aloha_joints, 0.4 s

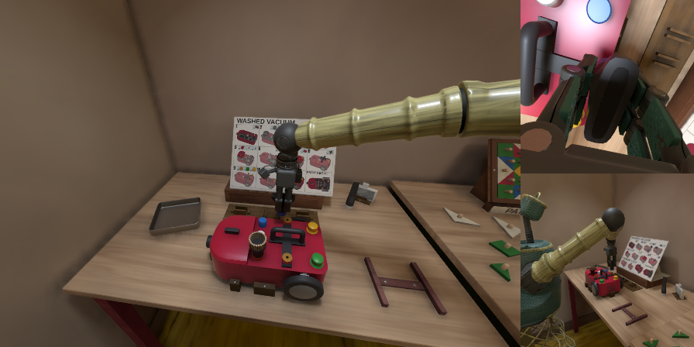R joints 125 15 66 106 -59 -70 -24, 623 116 208, 0 1 -100, 98 21 1, 34. Torso joints 588. Base. Camera 135 28 623, 81 28 -52, 33 -94 0
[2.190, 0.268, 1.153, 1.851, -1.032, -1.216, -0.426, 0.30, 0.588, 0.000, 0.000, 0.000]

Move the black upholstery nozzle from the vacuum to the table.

[2.170, 0.386, 1.102, 1.813, -1.068, -1.255, -0.569, 0.22, 0.589, 0.000, 0.000, 0.000]
